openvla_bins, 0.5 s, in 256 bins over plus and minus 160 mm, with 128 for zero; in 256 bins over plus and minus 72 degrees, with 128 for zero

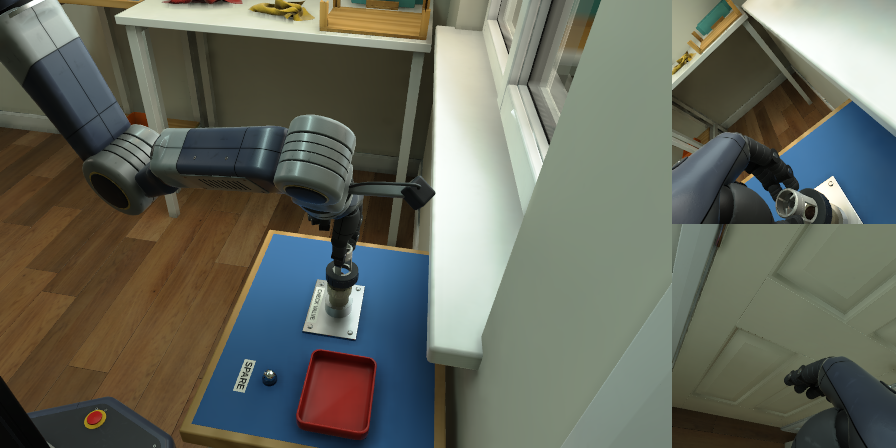R -179 238 173, -4 78 62, 87 33 -37, 96, tips 15 -12 123, 21 106 124, 4 106 125, -13 107 122, -28 104 102. L 9 36 661, -4 78 62, -19 61 -77, 18, tips 15 -29 124, 25 -63 125, 5 -62 125, -10 -41 58, -21 -40 52. Base. Camera 1325, 3 -78 -62

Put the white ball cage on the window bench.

128 128 128 128 128 128 255 128 128 128 128 128 128 128 128 128 128 128 128 128 128 128 131 94 128 127 141 139 8 128 128 128 128 128 128 128 128 128 127 126 127 128 128 128 128 128 128
